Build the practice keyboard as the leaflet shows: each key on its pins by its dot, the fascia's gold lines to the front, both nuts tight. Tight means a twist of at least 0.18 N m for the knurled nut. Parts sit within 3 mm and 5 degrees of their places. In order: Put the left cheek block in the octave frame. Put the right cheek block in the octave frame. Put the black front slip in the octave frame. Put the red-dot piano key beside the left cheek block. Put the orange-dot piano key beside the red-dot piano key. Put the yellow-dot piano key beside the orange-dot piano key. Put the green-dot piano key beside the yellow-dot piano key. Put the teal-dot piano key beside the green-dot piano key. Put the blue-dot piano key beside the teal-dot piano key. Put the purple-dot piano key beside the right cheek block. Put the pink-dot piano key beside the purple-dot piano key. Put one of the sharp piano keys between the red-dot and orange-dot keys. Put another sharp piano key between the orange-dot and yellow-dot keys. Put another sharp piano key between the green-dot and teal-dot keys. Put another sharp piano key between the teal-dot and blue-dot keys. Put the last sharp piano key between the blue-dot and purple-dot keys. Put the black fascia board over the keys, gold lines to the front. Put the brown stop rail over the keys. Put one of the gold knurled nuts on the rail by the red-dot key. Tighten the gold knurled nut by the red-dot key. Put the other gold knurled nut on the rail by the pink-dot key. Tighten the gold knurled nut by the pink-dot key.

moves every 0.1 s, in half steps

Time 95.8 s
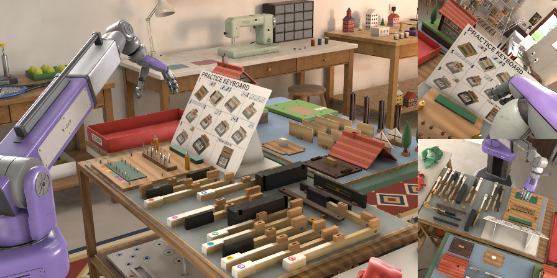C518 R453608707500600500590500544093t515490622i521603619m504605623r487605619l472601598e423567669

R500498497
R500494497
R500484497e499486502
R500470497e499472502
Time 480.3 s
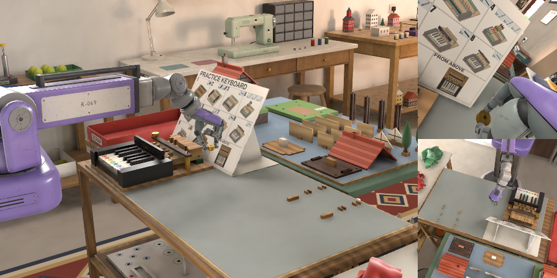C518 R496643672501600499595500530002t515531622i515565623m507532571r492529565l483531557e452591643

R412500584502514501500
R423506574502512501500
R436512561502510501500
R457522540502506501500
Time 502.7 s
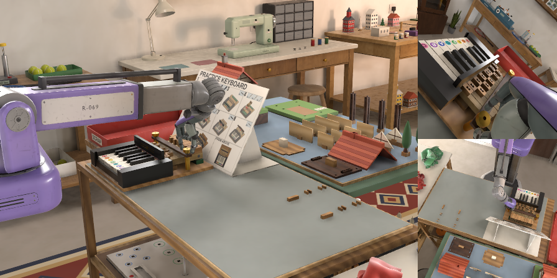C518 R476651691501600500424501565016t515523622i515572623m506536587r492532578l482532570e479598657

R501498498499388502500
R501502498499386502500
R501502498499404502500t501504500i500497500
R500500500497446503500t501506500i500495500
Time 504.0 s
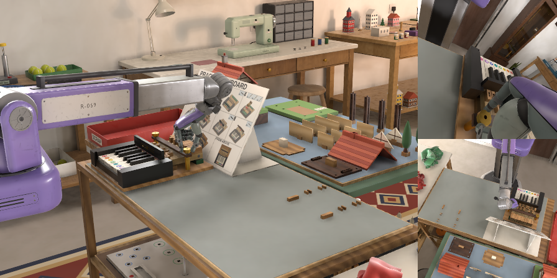C518 R476652691500600500400500496004t515531622i515566623m507534582r492531574l483531566e486600678

R500498497500530500500m500498496r500499496l502500496
R500498497501556498500m500499496r500499496
R500498497501584498500i502489498m500499496r500499496l501499496
R500498497500604500500t502512496i502487497m500499496r500499496l500499496
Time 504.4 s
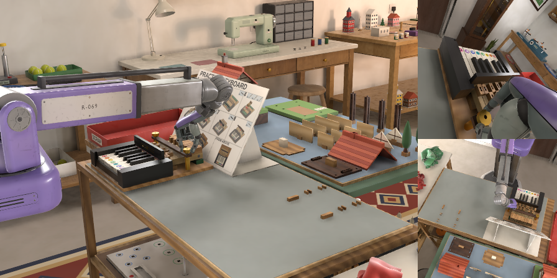C518 R477652691500600499410500543003t515531622i516566623m507532577r492529570l483530561e485599669

R500498497502612501500t502514495i502484496m500499496r500499496
R500498497503612500500t502517494i502482496m500499496r500499496l500500498
R500498497501614498500t502519493i503480495m500500496r500500496l501501498
R500498497501612498500t502521492i503478494
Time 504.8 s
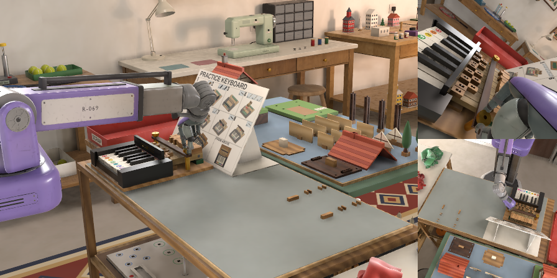C518 R477652691499600499471501596002t515531622i515564623m507532573r492529566l483530557e472599651

R500498497503612497500m500501498r499500497
R498498496503612497500i503479494m500501498
R498498496500608497500
R500498497500604497500
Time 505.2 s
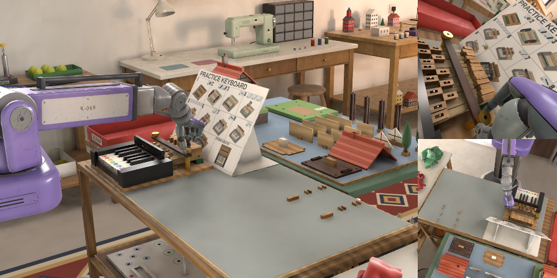C518 R476652691498600499549501587003t515531622i515564623m507533570r492529565l483531557e452599646

R500498497500602497500
R498498499500602497500
R498498499500606497500
R500498500500610497500
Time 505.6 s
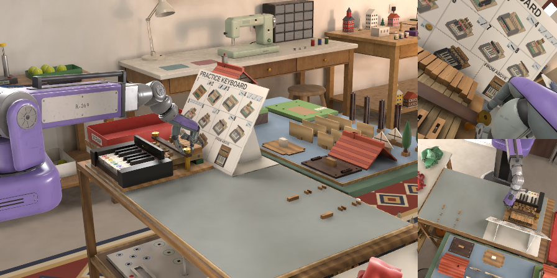C518 R476652691499600501596501529003t515531622i515564623m507533570r492529564l483531557e438599656

R501498498498612499500
R501498498498612499500
R501498498496614499500
R501498498496612499500
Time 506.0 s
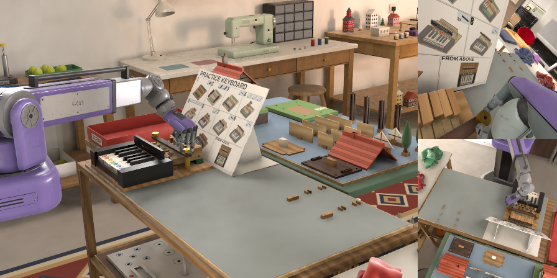C518 R476652691500600501586501449003t515531622i515564622m507533570r492529564l483531557e438599677

R500498500497612500500
R501498498499610502500t504522491
R501498498497592503500
R501496498496568502500
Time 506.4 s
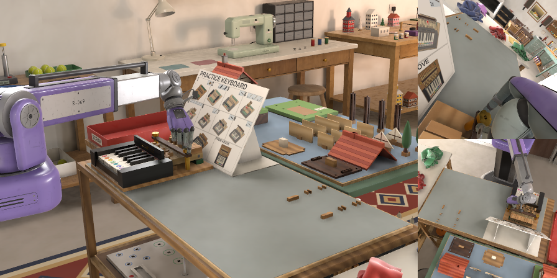C518 R476652691500600501536501407003t515531622i515564623m507533570r492529564l483531557e450599693

R501496498497538500500
R501498498499514502500
hold
hold
